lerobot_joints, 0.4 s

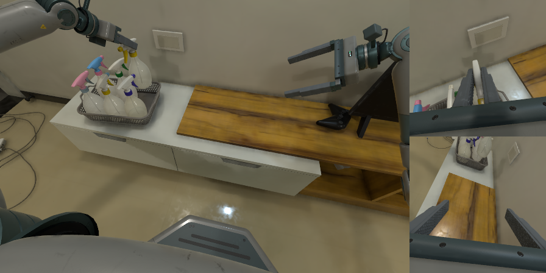R joints 53 33 -24 95 92 -86 125, 679 -144 625, 18 80 -57, 96 -2 28, 128. L joints 92 70 -88 100 -104 48 21, 742 451 631, 72 -18 -67, -24 -97 0, 17. Torso joints 259. Camera 126 17 976, 58 13 -80, 22 -97 0
{"right_j1.pos": 52.9, "right_j2.pos": 33.4, "right_j3.pos": -24.1, "right_j4.pos": 94.6, "right_j5.pos": 91.6, "right_j6.pos": -86.0, "right_j7.pos": 125.0, "right_grip.pos": 100, "left_j1.pos": 92.5, "left_j2.pos": 70.5, "left_j3.pos": -88.2, "left_j4.pos": 99.7, "left_j5.pos": -103.9, "left_j6.pos": 47.8, "left_j7.pos": 20.6, "left_grip.pos": 13, "t1.pos": 259.5}

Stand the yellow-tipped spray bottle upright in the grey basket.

{"right_j1.pos": 52.9, "right_j2.pos": 33.4, "right_j3.pos": -24.1, "right_j4.pos": 94.6, "right_j5.pos": 91.6, "right_j6.pos": -86.0, "right_j7.pos": 125.0, "right_grip.pos": 100, "left_j1.pos": 85.6, "left_j2.pos": 70.4, "left_j3.pos": -90.8, "left_j4.pos": 99.5, "left_j5.pos": -110.1, "left_j6.pos": 39.8, "left_j7.pos": 24.0, "left_grip.pos": 0, "t1.pos": 258.9}
